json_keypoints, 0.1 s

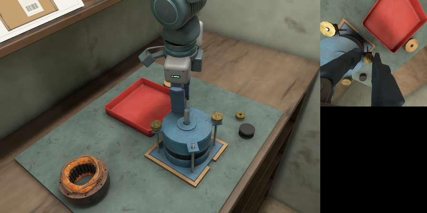R 527 -314 121, 2 -14 -99, 6 -99 14, 30. Camera 412 180 545, 25 -70 -66, -96 -28 -6
{"arm": {"points": [525.4, -297.3, 239.6, 525.8, -289.6, 117.2, 528.8, -339.2, 124.4]}}

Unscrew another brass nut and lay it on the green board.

{"arm": {"points": [525.7, -297.0, 238.2, 526.2, -289.0, 115.8, 528.3, -339.0, 123.0]}}
